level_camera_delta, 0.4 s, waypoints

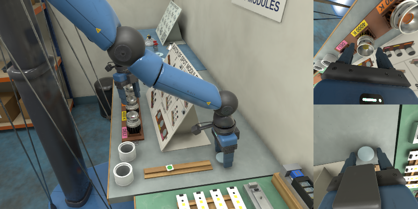R 208 586 545, 12 99 2, 15 0 -99, 64. L -131 507 816, 12 99 -11, 69 0 73, 64. Base. Camera 605, -2 56 83, 100 4 0

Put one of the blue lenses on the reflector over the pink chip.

R500500500500500500481 L500500500500500500500 B500500500
